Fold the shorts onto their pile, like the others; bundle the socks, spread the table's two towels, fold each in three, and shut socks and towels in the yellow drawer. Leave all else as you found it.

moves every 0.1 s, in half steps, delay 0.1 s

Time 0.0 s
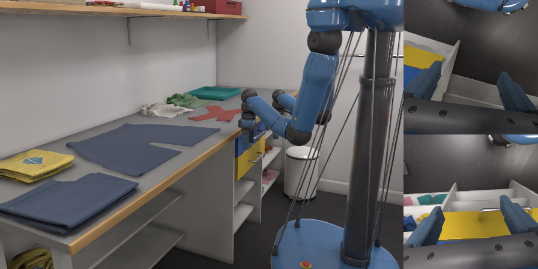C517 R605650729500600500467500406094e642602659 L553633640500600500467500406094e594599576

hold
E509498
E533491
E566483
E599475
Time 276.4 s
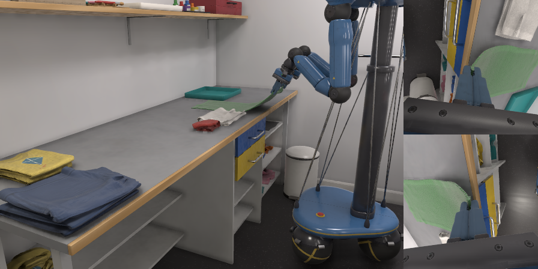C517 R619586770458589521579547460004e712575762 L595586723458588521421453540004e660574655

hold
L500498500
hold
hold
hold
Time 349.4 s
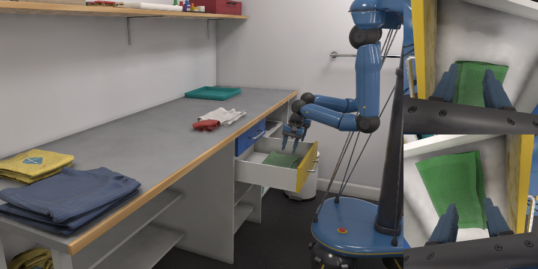C517 R629651713485599508588517456045e717601717 L605651666485599508412483544044e676600612

B500544500
B500535500
B500524500
B500512500
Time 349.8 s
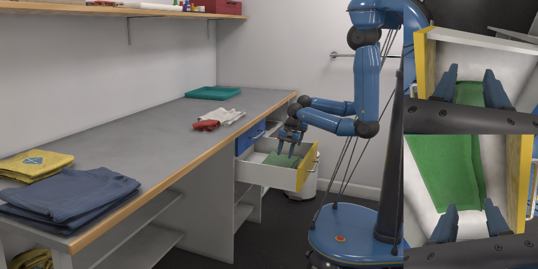C517 R621651699485599508588517456045e709601702 L598651651485599508412483544044e669600597

L502498504
hold
hold
hold
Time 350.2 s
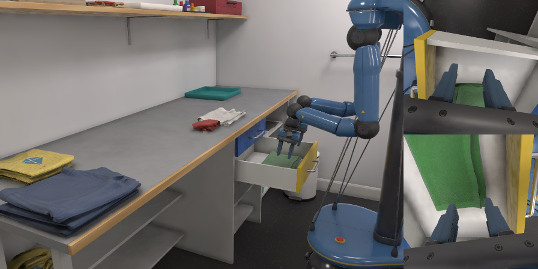C517 R621651699485599507588517456045e709601702 L598651652485599507412483544044e669600597

hold
hold
hold
hold
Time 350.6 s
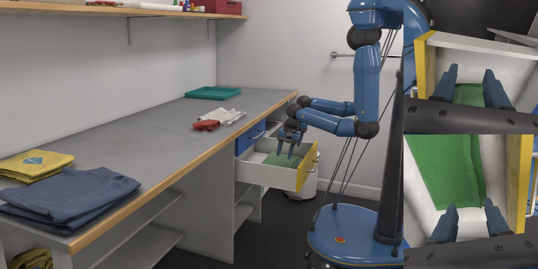C517 R621651698485599508588517456045e709601701 L598651651485599507412483544044e668600596

R496480502502500504500 L496480502502500504500
R488456504504500509503 L488456504504500509503
R479434506507500514500 L479434506507500514500
R471418510509500518504 L470418508509500518505
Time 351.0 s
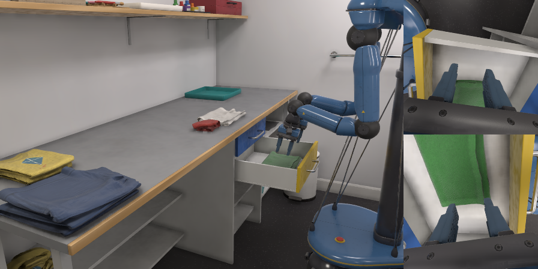C517 R619643699479597511587524457045e709601701 L595643652479597511413476544044e669600596

R463412512510500520500 L462412513510500520500
R456414515510500520506 L456414515510500520500
R448418517508500516500 L451418518508500516500
R446424518506500513500 L445422519506500513504
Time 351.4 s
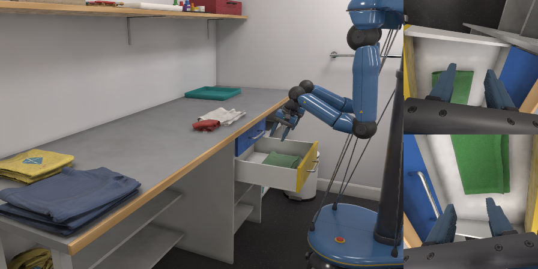C517 R609624702465592517583539459051e703601701 L586623655465592518418461541049e664600600

R440428519 L439430522
R437434521501500502504 L437434522
R431440523 L432440525
R428446525 L428446527500500500505
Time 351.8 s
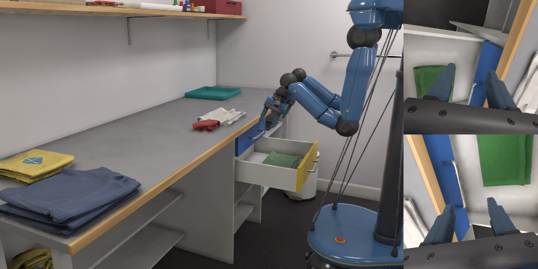C517 R595609707463591518581542460055e685598700 L572609660463591519419459541053e648600612

R423454525 L424454527
R422462528499502498503 L422464528499500498500
R418478528497500495500 L419478530496500493500
R416494529495500489500 L417492531495500489500
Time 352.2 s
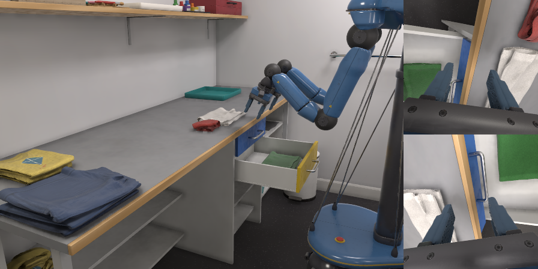C517 R578601713465592518582539459058e665591702 L554601667465592518418461541058e629595623

R416506529493500486500 L417506531493500486500
R418514528492500484500 L419516530492500484500
R422526528491500482500 L423526530491500482500
R431536528491500482500 L432534530491500482500
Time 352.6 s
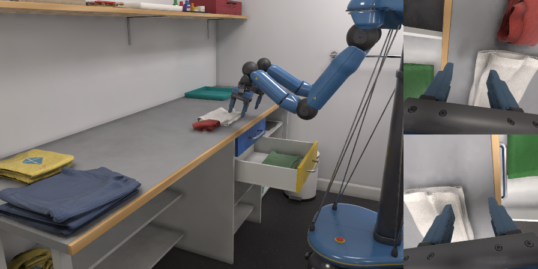C517 R560604720477597512587526457058e647578706 L536604674478597512414475544058e611584631

R453540522494500487500 L453540522494500487500
R474538511495500494500 L475538513496500493500
R491522504 L491524504
R500506500500500500500
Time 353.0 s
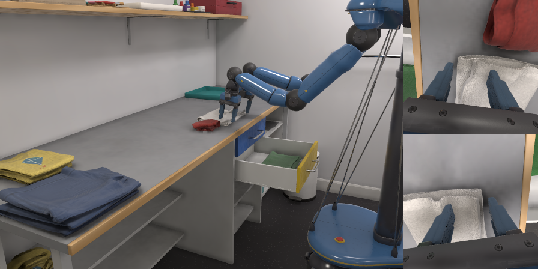C517 R552612723484598508588518456058e639571709 L529612677485599508412483544058e605578635

hold
hold
R500504500 L500504500
R500506500 L500506500
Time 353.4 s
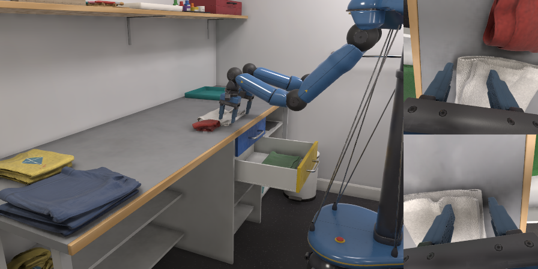C517 R553612723484598508588518456058e640571709 L529612677484598508412482544058e605578635

R502510499 L500510500
R504512498 L500512500
R504514498 L500512500
R502514499 L500512500
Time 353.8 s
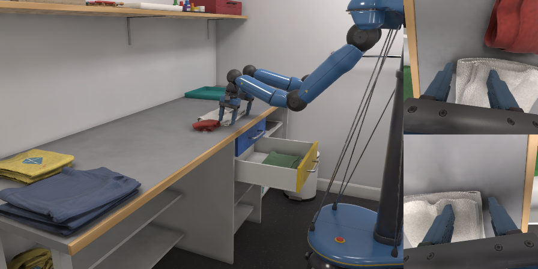C517 R553614723484598508588518456058e640572709 L529614677484598508412482544058e605578634

R502512499 L500512500
R502508499 L500508500
hold
hold
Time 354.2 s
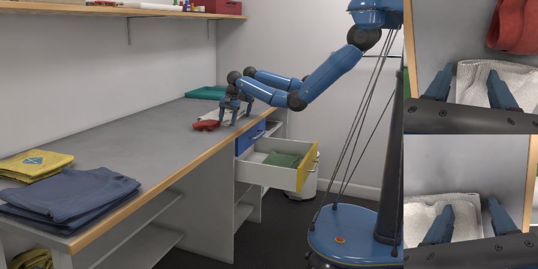C517 R553616723484598508588518456058e641572709 L529616677484598508412482544058e606579634

R498504501501500502491 L496504502501500502492
R495504503502500504483 L493504504503500505484
R491504504504500507500 L489504505504500507500
R487504506504500509474 L489504505504500507484
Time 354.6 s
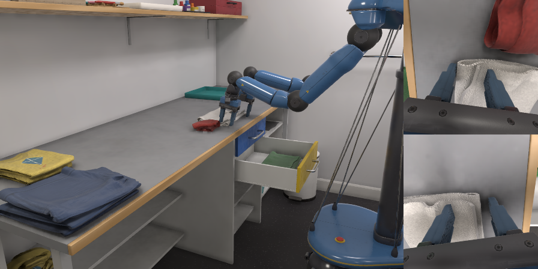C517 R553615723482598509588520456056e641572709 L528616677481598509413479544042e606579634

R487504506505500511500 L489502505505500511500
R489502505506500513490 L491502504506500513490
R489502505507500514500 L491502504507500514490
R491502504507500514490 L491502504507500514490
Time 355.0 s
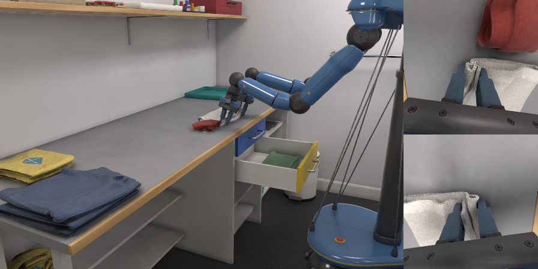C517 R550616724472595514585531458024e644575708 L526616679472595514415469543022e609582633

R491502504507500514500 L491502504507500514500
R493502504506500513500 L493500504506500513500
R495502503504500509500 L495500503504500509500
hold
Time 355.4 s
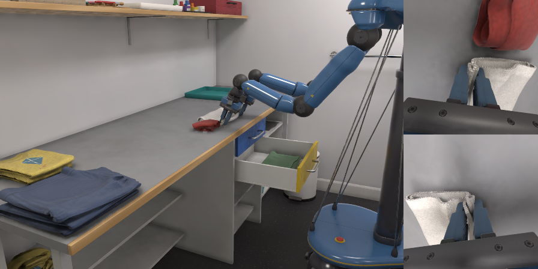C517 R549615725464591518582541459016e647579707 L525615679464591519418459541014e612585631

hold
R498502501500500500492 L498502501500498500493
R500502500500500500492 L498502501500498500493
R500502500500500500492 L498502501500500500493
